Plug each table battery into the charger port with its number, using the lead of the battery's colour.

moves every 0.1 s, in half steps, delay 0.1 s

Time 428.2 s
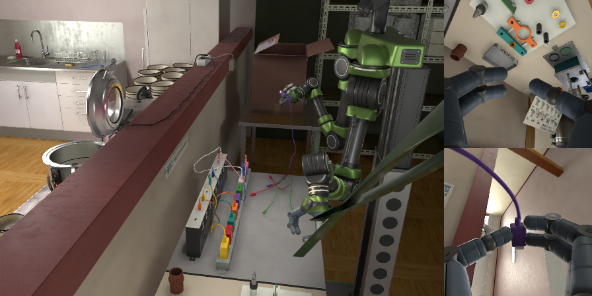C523 R575631746444471422551414496012t500486628i512515630m488514630e645689734 L562687517460591486552509415025t500521629i512480631m488480630e617686596

R441416412464468477500
R448442421470474479500
R466476446482484486500
R485506472
R497526492
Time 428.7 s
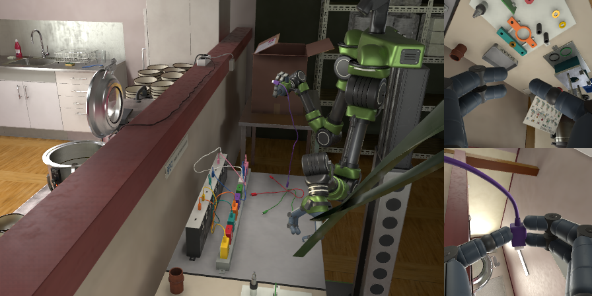C523 R564617731456459420538411524012t500486628i512515630m488514630e637688738 L562688517461591486552509415025t500521629i512480631m488480630e617686596

R503532500t500513493i500487492
R502532503
R501532502
R503530500
R503528500
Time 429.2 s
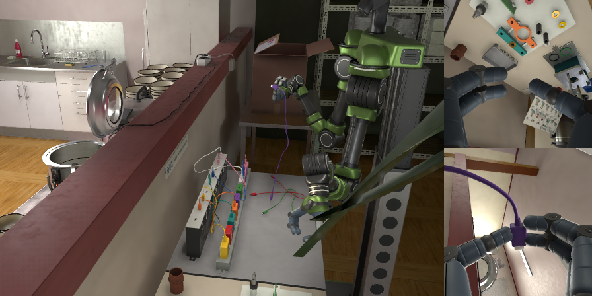C523 R564623731456459420537411525012t500486628i512515630m488514630e640689735 L562687517460591486552509415025t500521629i512480631m488480630e617686596

R503526500
R503524500
R503516500
hold
hold
